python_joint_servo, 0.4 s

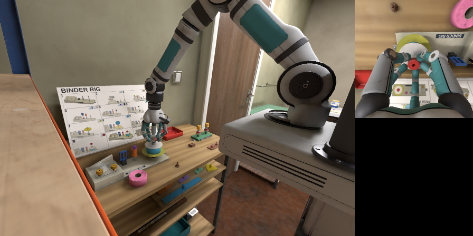R joints -16 39 108 0 34 -18, 549 143 113, 0 0 -100, 82 57 0, 30, tips 0 -24 146, 21 -6 146, 16 15 146, -10 21 146, -23 -7 146. Torso joints 784. Base. Camera -32 563 458, 68 -66 -31, -68 -73 7
arm.servo_j([-0.283, 0.680, 1.877, -0.001, 0.588, -0.321])
arm.gripper.move(0.030)
arm.move_thumb(0.000, -0.024, 0.146)
arm.move_index(0.021, -0.006, 0.146)
arm.move_middle(0.016, 0.015, 0.146)
arm.move_ring(-0.010, 0.021, 0.146)
arm.move_little(-0.023, -0.007, 0.146)
torso.move(0.784)
base.move(0.000, 0.000, 0.000)

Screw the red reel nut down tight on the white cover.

arm.servo_j([-0.284, 0.679, 1.876, -0.002, 0.589, -0.320])
arm.gripper.move(0.039)
arm.move_thumb(0.000, -0.027, 0.147)
arm.move_index(0.026, -0.008, 0.146)
arm.move_middle(0.017, 0.022, 0.146)
arm.move_ring(-0.016, 0.022, 0.147)
arm.move_little(-0.027, -0.008, 0.147)
